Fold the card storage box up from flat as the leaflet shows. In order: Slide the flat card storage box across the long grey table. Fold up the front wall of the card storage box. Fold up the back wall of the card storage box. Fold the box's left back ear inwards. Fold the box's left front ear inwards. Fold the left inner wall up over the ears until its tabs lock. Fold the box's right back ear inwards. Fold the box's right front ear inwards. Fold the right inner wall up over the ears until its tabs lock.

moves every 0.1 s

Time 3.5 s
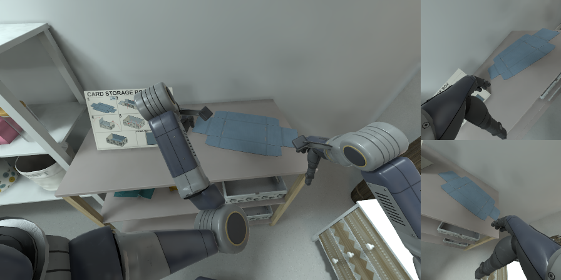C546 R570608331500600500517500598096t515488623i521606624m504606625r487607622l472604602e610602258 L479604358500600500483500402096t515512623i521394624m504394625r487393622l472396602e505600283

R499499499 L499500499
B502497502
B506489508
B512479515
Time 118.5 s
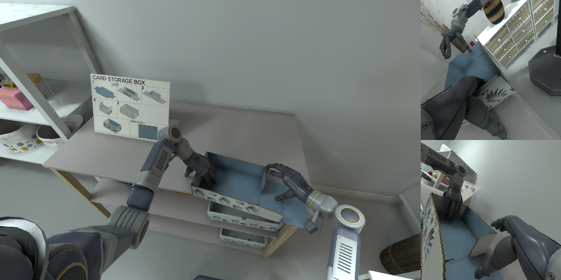C546 R559647335455577546466438570096t515488623i521605624m504607625r487607622l472604602e554635233 L488661351499600502407498536096t515512623i521395625m504394625r487393621l472396602e445624292

R516500464
R507500484
Lm498502503
hold
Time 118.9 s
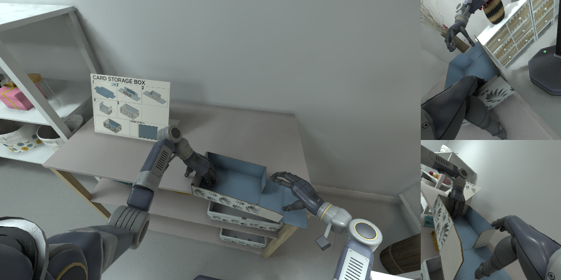C546 R562647328455577546466438571096t515488623i521605624m504607625r487607622l472604602e549635230 L488661351499600502407498536096t515512623i521395625m504394625r487393621l472396602e445624292

R500501500 Lm498501503
Lm498501502
hold
hold
R499500477500502500500
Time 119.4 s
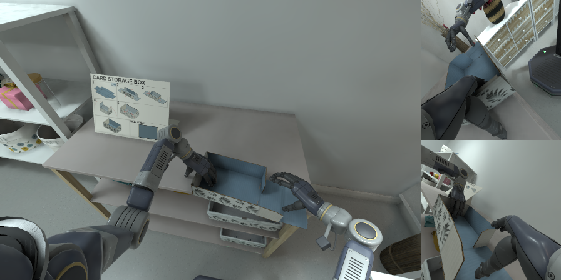C546 R562647328455577545466438571096t515488623i521605624m504607625r487607622l472604602e549635230 L488661351499600502407498536096t515512623i521395625m504394625r487393621l472396602e445624292

R495500457500505500500
R484501464500505500500 Lm498501502
R476502483500504500500
R478503506500501500500
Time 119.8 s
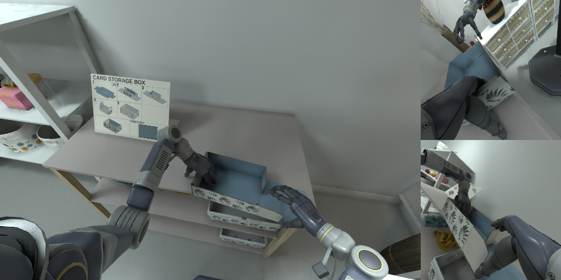C546 R556647314459577549471438573096t515488623i521605624m504607625r487607622l472604602e531631222 L488661351499600502407498535096t515512623i521395625m504394625r487393621l472396602e445624292

R484503523500497500500
R492501530500493500500
R497499531500490500500
R494499530500489501500
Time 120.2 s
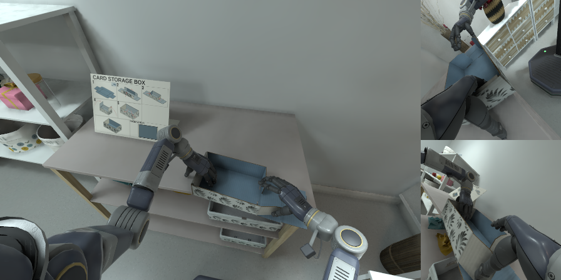C546 R551647326454577544464438570096t516486622i521605624m504607625r487607622l472604602e542634226 L488661351499600502407498535096t515512623i521395625m504394625r487393621l472396602e445624292

R487499528500489501500
R480499524500489500500t499502501
R475499519501490500500t498503501 Lm498501502
R472500512501490500500
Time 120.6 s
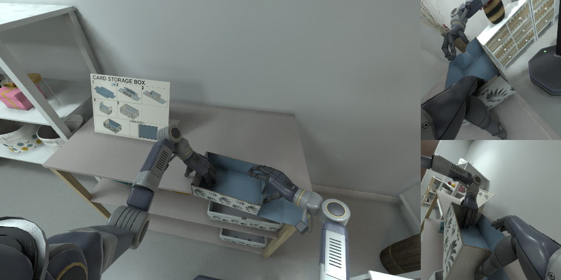C546 R542647336447577536453438563096t516486622i521605624m504607625r487607622l472604602e556635234 L488661351499600502407498535096t515512623i521395625m504394625r487393621l472396602e445624292

R471500506500490500500
R470500500500491500500t499504501
R470501494501491500500t500504501
R473501487501492501500t501503501
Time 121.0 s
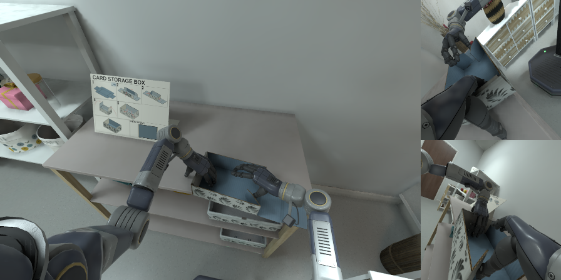C546 R529647336443577528444438555096t513489623i521605624m504607625r487607622l472604602e559635236 L488661351499600502407498536096t515512623i521395625m504394625r487393621l472396602e445624292

R476501483500493501500
R484501487t502501501
R496501494t502501500 Lm498501502
R512500506500503500500t503500500
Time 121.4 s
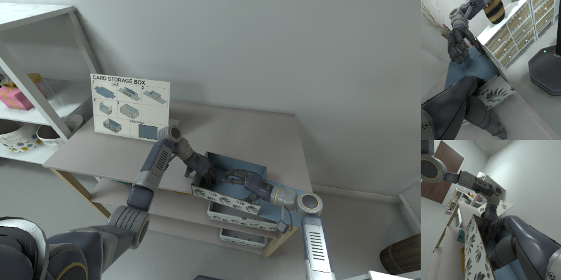C546 R522647330441577524441438551096t513489623i521605624m504607625r487607622l472604602e556635233 L488661351499600502407498535096t515512623i521395625m504393625r487393621l472396602e445624292

R526499515500507500500
R533499516500509500500t503499500
R534499511500509500500
R536500504500510500500t500499500
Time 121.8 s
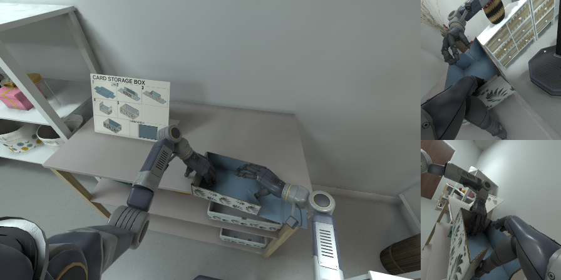C546 R535647336444577531447438558096t517489623i521605624m504607625r487607622l472604602e559635236 L488661351499600502407498536096t515512623i521395625m504393625r487393621l472396602e445624292

R537501495500511500500t499499500
R539501479505518500500
R540502464511525499500e435494466
R540504455513529498500t499499500 Lm497501502
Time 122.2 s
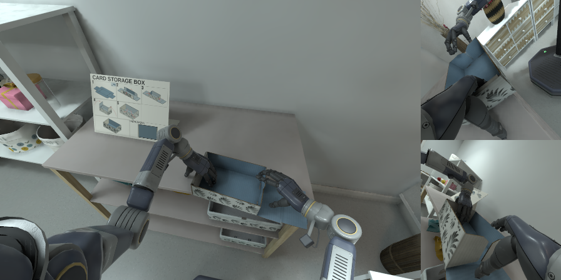C546 R552647328455573551464433565096t516488623i521605624m504607625r487607622l472604602e543634226 L488661351499600502407498536096t515512623i521395625m504394625r487393621l472396602e445624292

R541503454514531498500
R542505454514532499500
R542505456513531499500
R528504471509521499500
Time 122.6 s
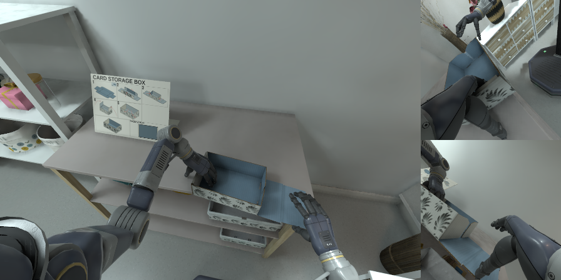C546 R572648309489559580494420559096t515488623i521605624m504607625r487607622l472604602e516624224 L488661351499600502407498535096t515512623i521395625m504393625r487393621l472396602e445624292

R511502490503508499500
Lm498501503
hold
R500501501500500500500
